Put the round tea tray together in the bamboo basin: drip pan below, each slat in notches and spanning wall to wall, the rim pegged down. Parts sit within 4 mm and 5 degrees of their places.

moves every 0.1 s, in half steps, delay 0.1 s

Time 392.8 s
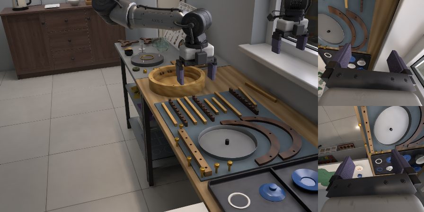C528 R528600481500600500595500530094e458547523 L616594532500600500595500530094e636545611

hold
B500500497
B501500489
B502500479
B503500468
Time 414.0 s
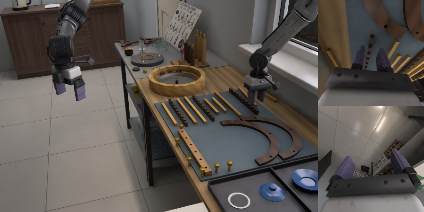C528 R417621503500600500584500446094e405568584 L596656544500600500404500471032e631539526

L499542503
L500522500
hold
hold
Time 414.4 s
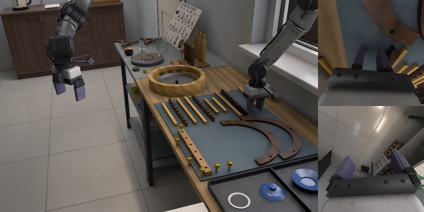C528 R417621503500600500584500446094e405568584 L596663545500600500404500471032e630544528

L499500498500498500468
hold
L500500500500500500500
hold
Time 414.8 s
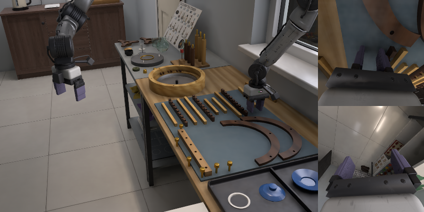C528 R417621503500600500584500446094e405568584 L596663545500600500404500470031e630544528

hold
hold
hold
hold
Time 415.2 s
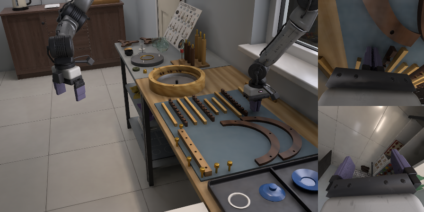C528 R417621503500600500584500446094e405568584 L596663545500600500404500471000e630544528

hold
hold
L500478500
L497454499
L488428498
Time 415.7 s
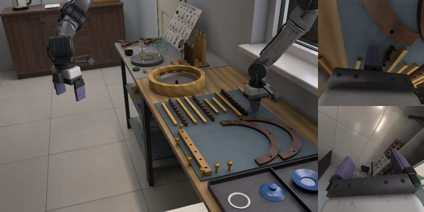C528 R416621503500600500584500446094e405568584 L596660545500600500404500471000e631540527

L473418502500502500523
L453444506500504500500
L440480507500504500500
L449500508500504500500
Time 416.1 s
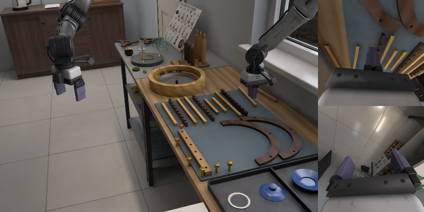C528 R417621503500600500584500446094e405568584 L589647545500600500404500472000e631535524

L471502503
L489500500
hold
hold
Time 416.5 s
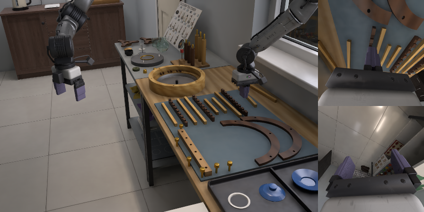C528 R417621503500600500584500446094e405568584 L583647546500600500404500474002e630538524

hold
hold
hold
L500518504
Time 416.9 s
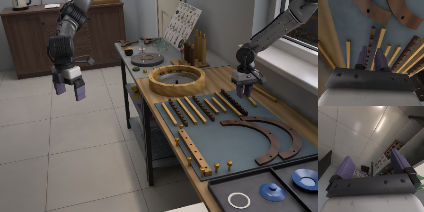C528 R417621503500600500584500446094e405568584 L583647546500600500404500474023e630538524

L497538510
L496554512
L497562508500498500500
L499556503e482542509
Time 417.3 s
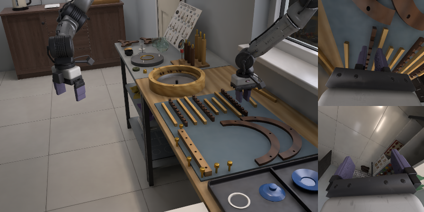C528 R417621503500600500584500446094e405568584 L583656548500600500404500474023e628546528

L498542501
L500520500
L501506502
hold
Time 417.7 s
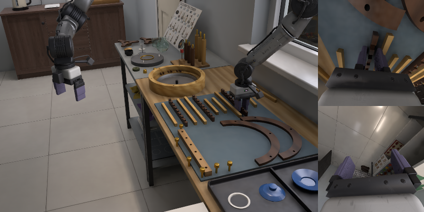C528 R417621503500600500584500446094e405568584 L582663548500600500404500473023e626550529

L500500500500500500477
L500500500
hold
hold
hold
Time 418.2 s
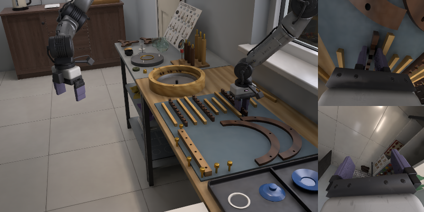C528 R417621503500600500584500446094e405568584 L583663548500600500404500473015e626550529

hold
hold
hold
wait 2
L500480500
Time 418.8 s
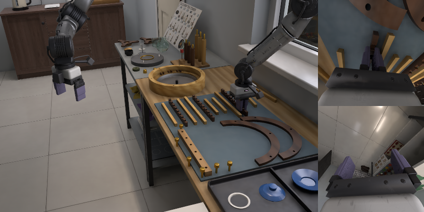C528 R417621503500600500584500446094e405568584 L583663548500600500404500473009e626550529

L498458501
L492434507
L480420519
L458428541
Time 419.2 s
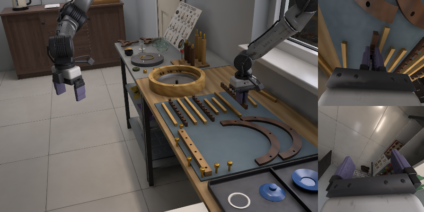C528 R417621503500600500584500446094e405568584 L581650550500600500404500473009e629543526

L440450559
L428476572
L423492576
L424498578502498499500
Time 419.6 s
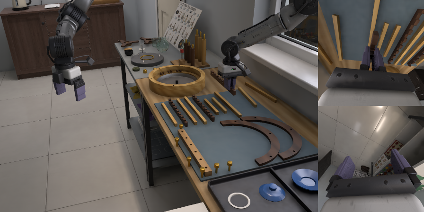C528 R417621503500600500584500446094e405568584 L567644563500600500404500473009e627552532

L424500578
L423500576
L422500574
L424500574501498502500
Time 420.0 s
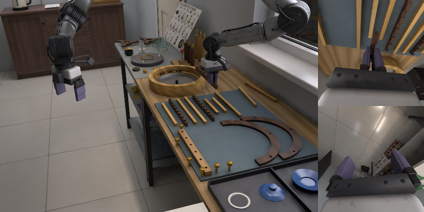C528 R417621503500600500584500446094e405568584 L550643579501600500404501472009e618570543

L425500576
L425500577
L423500576
L423500576
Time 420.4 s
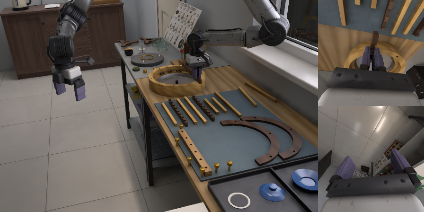C528 R417621503500600500584500446094e405568584 L534644595500600500404500471009e606584558

L428502572500498500500
L444510555
L463518536
L483520517
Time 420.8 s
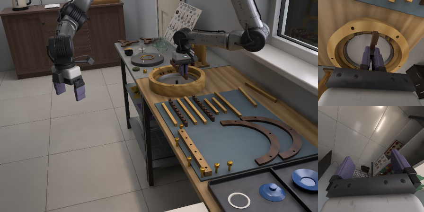C528 R416621504500600500584500446094e405568584 L522646607500600500405500470009e594591570

L496518506
hold
hold
L499500498
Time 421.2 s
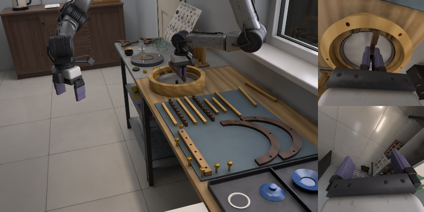C528 R417621503500600500584500446094e405568584 L521648608500600500405500470009e593591570

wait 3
L500502500
L500506500
L500514500
L500520500
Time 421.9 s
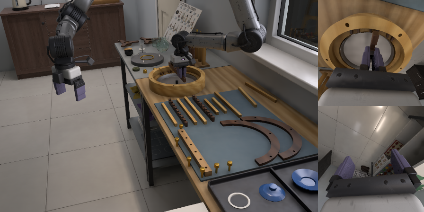C528 R417621503500600500584500446094e405568584 L521649608500600500404500470009e593592570

L500526500
L500528500
L500526500
L500522500
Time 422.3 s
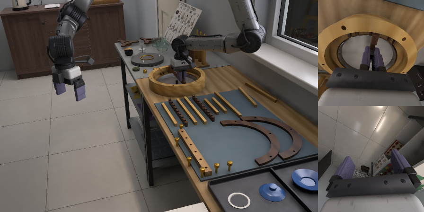C528 R417621503500600500584500446094e405568584 L521655608500600500404500470009e591592570

L500516500
L500510500500500500513
hold
hold
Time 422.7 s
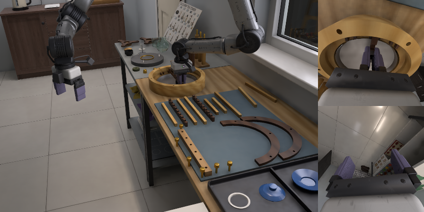C528 R417621503500600500584500446094e405568584 L521658608500600500404500470009e591592570

hold
hold
hold
hold
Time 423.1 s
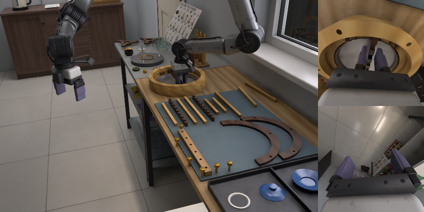C528 R417621503500600500584500446094e405568584 L521658608500600500404500470022e591592570

hold
L500480500
L502460495
L511450470
L522456437
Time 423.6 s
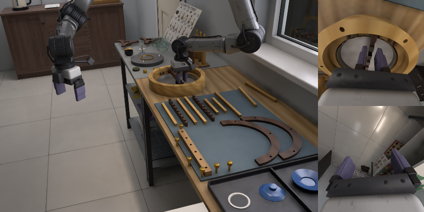C528 R417621503500600500584500446094e405568584 L521652607500600500404500470022e594591568

L533472409
L537490399500500500510
L537500394
L537502394
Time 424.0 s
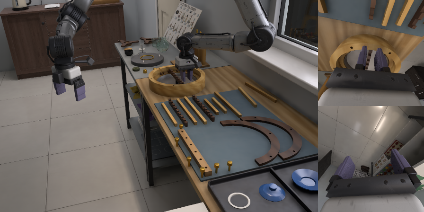C528 R417621503500600500584500446094e405568584 L528647588500600500404500470022e603585553

L537500394
L540500396
L538500396
L537500394
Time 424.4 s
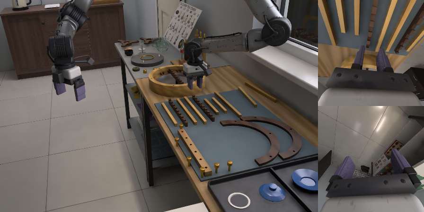C528 R417621503500600500584500446094e405568584 L537647566500600500404500470032e611574538

L538500396
L537500399
L530500415
L523500435
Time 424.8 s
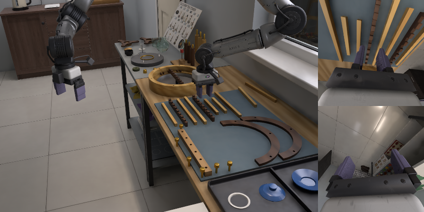C528 R417621503500600500584500446094e405568584 L545647545500600500404500470032e616563527

L516500459
L510500477
hold
hold
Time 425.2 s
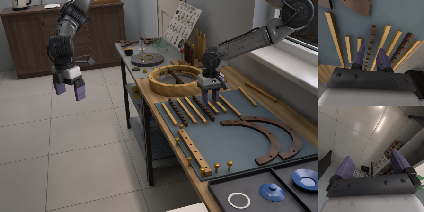C528 R417621503500600500584500446094e405568584 L548647537500600500404500470032e617559524

hold
L500500500
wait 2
L498518505
L496536510
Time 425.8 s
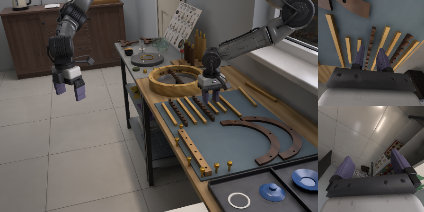C528 R417621503500600500584500446094e405568584 L548648537500600500404500470032e617560525

L494554513
L496562510
L498556505
L499542503
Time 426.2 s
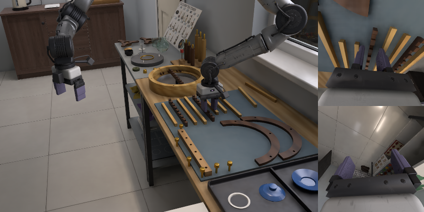C528 R417621503500600500584500446094e405568584 L547660539500600500404500470032e613567528

L500522500
hold
hold
L500500500500500500468
hold
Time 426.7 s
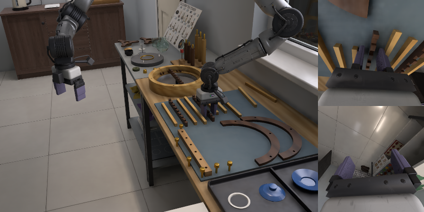C528 R417621503500600500584500446094e405568584 L547663539500600500404500470032e612569529

L500500500
hold
hold
hold
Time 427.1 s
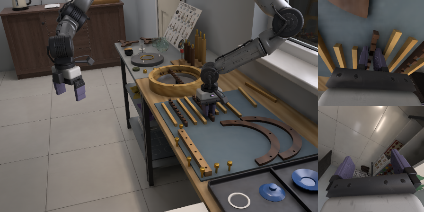C528 R417621503500600500584500446094e405568584 L547663539500600500404500470010e612569529

hold
hold
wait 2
L500480500
L501456502
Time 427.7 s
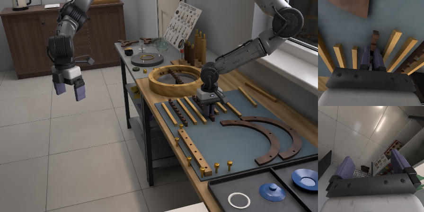C528 R417621503500600500584500446094e405568584 L546662539500600500404500470009e612568529

L498432512
L494418528
L489428558
L483450587
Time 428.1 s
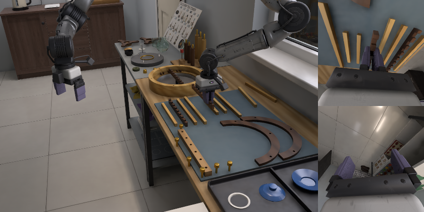C528 R417621503500600500584500446094e405568584 L545647545500600500404500470009e616563528

L479476603
L478492610
L479500610
L479500608
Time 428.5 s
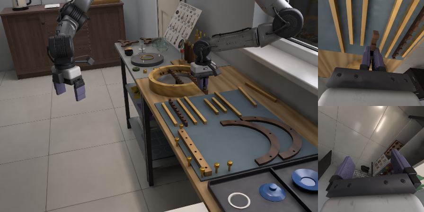C528 R417621503500600500584500446094e405568584 L541643567500600500404500470009e614572539

L479500608
L479500608
L479500608
L479500608
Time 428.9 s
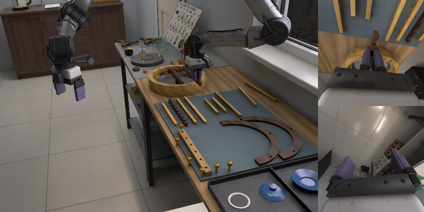C528 R417621503500600500584500446094e405568584 L536643590500600500404500470009e608581555

L479500608
L479502603
L483510582
L490518556
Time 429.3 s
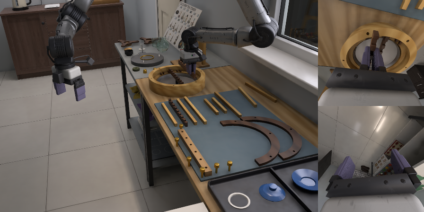C528 R417621504500600500584500446094e405568584 L532644611500600500404500470009e602587571

L495520526
L499516507
L500510500
hold
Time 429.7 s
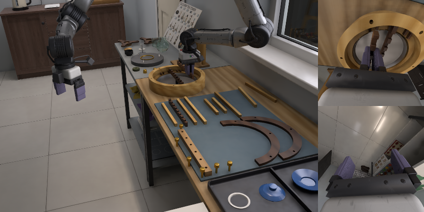C528 R417621503500600500584500446094e405568584 L531648614500600500404500470009e600588573

hold
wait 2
L502502499
L502508499
L502516499
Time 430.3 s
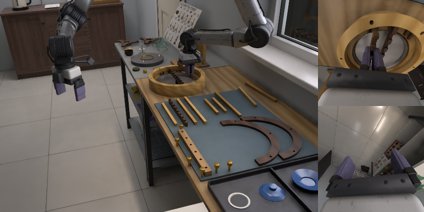C528 R417621503500600500584500446094e405568584 L531649614500600500404500470009e600588573

L500522500
L500526500
L500528500
L500526500
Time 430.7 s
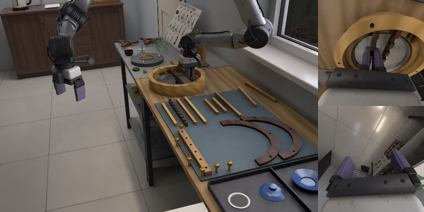C528 R417621503500600500584500446094e405568584 L531654614500600500404500470010e599588573

L498522501
L500518500
L500510500500500500513
hold
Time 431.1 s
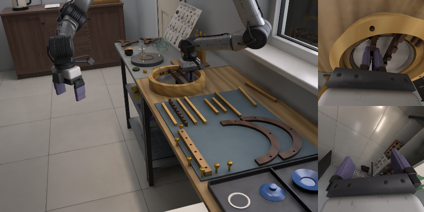C528 R417621503500600500584500446094e405568584 L531657615500600501405500470009e598589573

hold
hold
hold
hold
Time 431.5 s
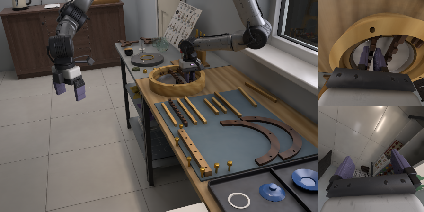C528 R417621503500600500584500446094e405568584 L531658614500600500404500470022e598589573

hold
hold
L500480500
L500460494
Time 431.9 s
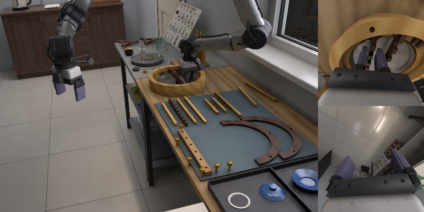C528 R417621503500600500584500446094e405568584 L531656614500600500404500470022e599589573

L495452467e511496474
L492454437e509496453
L487472408
L486490396500498500510
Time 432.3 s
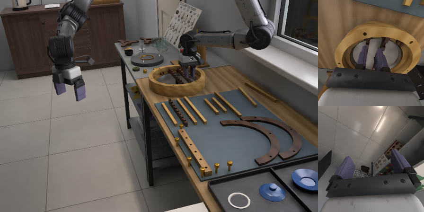C528 R417621503500600500584500446094e405568584 L530647603500600500404500470022e601587565

L484500390
L484500390
L486500389
L486500389
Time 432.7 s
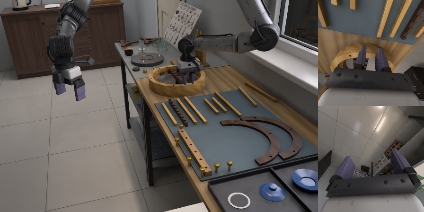C528 R417621503500600500584500446094e405568584 L527647580500600500405500470032e601585550

L486500389
L484500390
L485502392
L485502392
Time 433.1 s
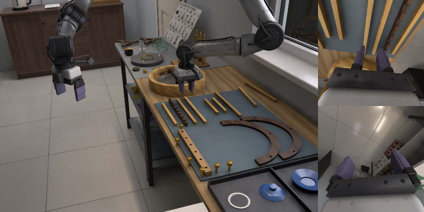C528 R417621503500600500584500446094e405568584 L524647556500600500405500470032e601581536

L485500392
L486498396
L488498412
L492500432
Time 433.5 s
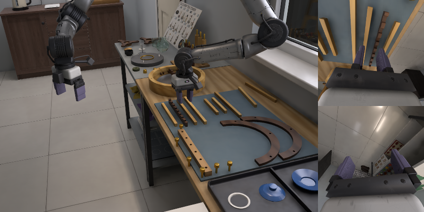C528 R417621503500600500584500446094e405568584 L521647535500600500405500470032e599577526

L495502457
L497500475
L498500490
hold
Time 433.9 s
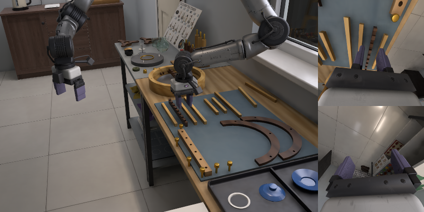C528 R417621503500600500584500446094e405568584 L520647528500600500405500470032e598575523

hold
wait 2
L496516506
L494536511
L492554512
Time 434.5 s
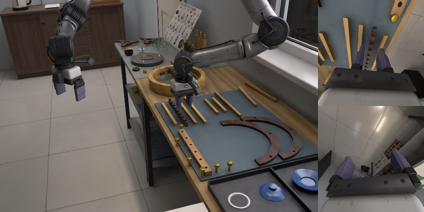C528 R417621503500600500584500446094e405568584 L520650529500600500405500470032e596577524

L495562509500502500500
L497554503
L498540501
L500522500
